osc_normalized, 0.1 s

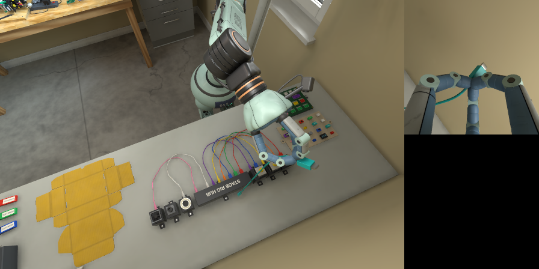R 656 -172 646, 91 20 -35, 35 -81 46, 0, tips 0 -9 133, 6 3 131, -6 7 134. Base. Camera 705 -377 1019, -42 13 -90, 38 92 -4

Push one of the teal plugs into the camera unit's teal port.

[0.000, 0.000, 0.000, 0.000, 0.000, 0.000, 0.99, 0.000, 0.000, 0.000, 0.000, 0.000, 0.000, 0.000, 0.000, 0.000, 0.000, 0.000, 0.000]
